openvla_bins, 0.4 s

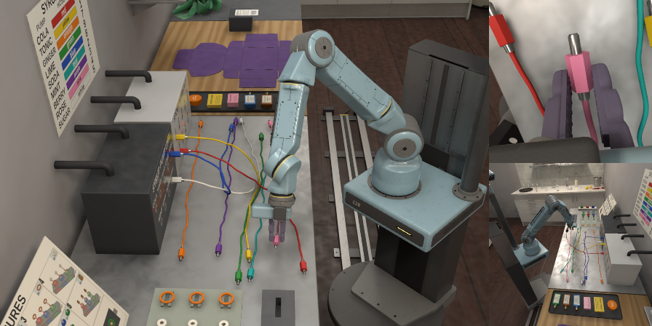R 95 199 1551, -3 98 19, -99 -5 12, 16. Base. Camera 1128, -3 -81 -58

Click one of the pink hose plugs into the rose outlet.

99 99 134 130 174 161 2 128 128 128
